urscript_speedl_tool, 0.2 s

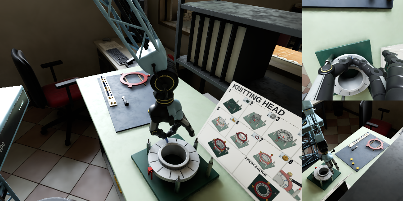R 60 527 532, 8 99 13, 95 -12 28, 0, tips 0 -11 175, 30 94 176, 0 8 178, -30 95 176. Base. Camera 632, 0 57 82, 100 0 0

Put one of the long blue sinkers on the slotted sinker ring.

speedl(in_tool([-0.005, -0.001, 0.013, 0.00, 0.00, 0.00]), a=5)
rq_move(255)
set_thumb([0.000, 0.000, 0.000])
set_index([0.000, 0.000, 0.000])
set_middle([0.000, 0.000, 0.000])
set_ring([0.000, 0.000, 0.000])
set_base([0.000, 0.000, 0.00])
